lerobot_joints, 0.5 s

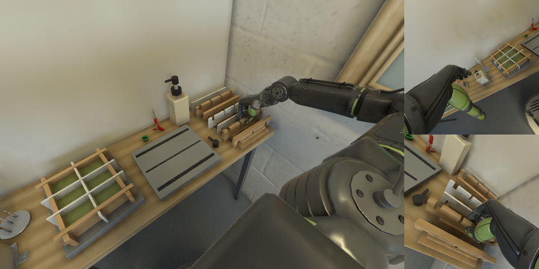R joints 106 100 -123 97 84 -36 2, 388 -555 825, 1 0 -100, 100 -5 1, 8, tips 15 34 124, 24 57 126, 7 57 125, -10 40 63, -21 39 58. L joints 27 116 32 135 -58 86 -127, 249 258 1177, 0 0 -100, -100 0 0, 96, tips 15 12 123, 21 -106 124, 4 -106 125, -13 -107 122, -28 -104 102. Torso joints 369. Base. Head -41 47. Camera 79 -54 1338, 51 -45 -73, -66 -75 0
{"right_j1.pos": 105.6, "right_j2.pos": 100.5, "right_j3.pos": -122.6, "right_j4.pos": 97.0, "right_j5.pos": 84.0, "right_j6.pos": -35.8, "right_j7.pos": 1.6, "right_grip.pos": 8, "right_thumb_x.pos": 15.2, "right_thumb_y.pos": 34.2, "right_thumb_z.pos": 123.9, "right_index_x.pos": 24.1, "right_index_y.pos": 56.7, "right_index_z.pos": 125.6, "right_middle_x.pos": 6.6, "right_middle_y.pos": 56.8, "right_middle_z.pos": 125.3, "right_ring_x.pos": -9.7, "right_ring_y.pos": 40.4, "right_ring_z.pos": 63.4, "right_little_x.pos": -21.3, "right_little_y.pos": 39.4, "right_little_z.pos": 57.6, "left_j1.pos": 27.0, "left_j2.pos": 116.0, "left_j3.pos": 32.1, "left_j4.pos": 135.0, "left_j5.pos": -57.6, "left_j6.pos": 85.6, "left_j7.pos": -126.6, "left_grip.pos": 100, "left_thumb_x.pos": 15.0, "left_thumb_y.pos": 12.0, "left_thumb_z.pos": 123.1, "left_index_x.pos": 21.1, "left_index_y.pos": -105.6, "left_index_z.pos": 124.2, "left_middle_x.pos": 4.0, "left_middle_y.pos": -106.2, "left_middle_z.pos": 125.3, "left_ring_x.pos": -12.6, "left_ring_y.pos": -106.9, "left_ring_z.pos": 121.5, "left_little_x.pos": -28.2, "left_little_y.pos": -104.4, "left_little_z.pos": 102.2, "t1.pos": 369.3, "forward.pos": 0.0, "left.pos": 0.0, "turn_left.pos": 0.0, "pan.pos": -41.0, "tilt.pos": 47.1}

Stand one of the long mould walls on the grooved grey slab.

{"right_j1.pos": 110.0, "right_j2.pos": 103.6, "right_j3.pos": -113.4, "right_j4.pos": 100.9, "right_j5.pos": 83.8, "right_j6.pos": -49.6, "right_j7.pos": 1.8, "right_grip.pos": 0, "right_thumb_x.pos": 16.8, "right_thumb_y.pos": 45.9, "right_thumb_z.pos": 119.9, "right_index_x.pos": 22.1, "right_index_y.pos": 49.7, "right_index_z.pos": 123.6, "right_middle_x.pos": 5.5, "right_middle_y.pos": 50.6, "right_middle_z.pos": 123.3, "right_ring_x.pos": -9.7, "right_ring_y.pos": 40.3, "right_ring_z.pos": 58.8, "right_little_x.pos": -20.9, "right_little_y.pos": 39.4, "right_little_z.pos": 54.8, "left_j1.pos": 27.1, "left_j2.pos": 116.0, "left_j3.pos": 32.0, "left_j4.pos": 135.0, "left_j5.pos": -57.6, "left_j6.pos": 85.6, "left_j7.pos": -126.6, "left_grip.pos": 100, "left_thumb_x.pos": 15.0, "left_thumb_y.pos": 12.0, "left_thumb_z.pos": 123.1, "left_index_x.pos": 21.1, "left_index_y.pos": -105.6, "left_index_z.pos": 124.2, "left_middle_x.pos": 4.0, "left_middle_y.pos": -106.2, "left_middle_z.pos": 125.3, "left_ring_x.pos": -12.6, "left_ring_y.pos": -106.9, "left_ring_z.pos": 121.5, "left_little_x.pos": -28.2, "left_little_y.pos": -104.4, "left_little_z.pos": 102.2, "t1.pos": 369.6, "forward.pos": -0.1, "left.pos": -0.1, "turn_left.pos": 0.0, "pan.pos": -41.0, "tilt.pos": 47.1}
